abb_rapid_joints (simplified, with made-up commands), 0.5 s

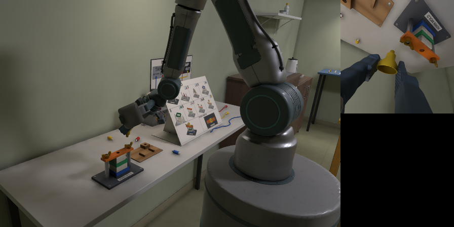R joints -11 26 140 -35 -31 11, 507 162 163, 54 40 -74, -60 80 0, 38. Torso joints 251. Base. Camera -284 595 542, 73 -60 -33, -62 -78 5
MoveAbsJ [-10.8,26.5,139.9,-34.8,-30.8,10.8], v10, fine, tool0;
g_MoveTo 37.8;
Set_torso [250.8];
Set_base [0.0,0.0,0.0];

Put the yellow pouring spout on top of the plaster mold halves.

MoveAbsJ [-14.4,28.5,138.6,-57.1,-31.9,16.4], v200, fine, tool0;
g_MoveTo 34.0;
